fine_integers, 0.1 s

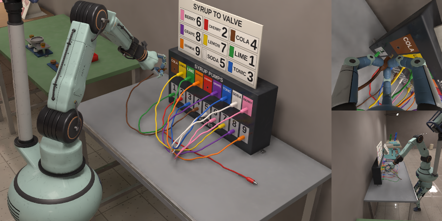R 600 239 219, 73 5 -69, 31 -92 26, 12, tips 0 -16 132, 10 5 132, -12 8 133. Base. Camera -477 -1204 1101, 52 68 -52, 79 -61 0
60006,23923,21923,27195,5965,11871,1207,0,-1638,13241,968,521,13212,-1225,817,13271,0,0,0

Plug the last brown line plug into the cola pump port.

61222,23945,21113,27156,5974,11927,5,0,-837,12639,869,523,13215,-476,-283,12420,-1,-5,-1
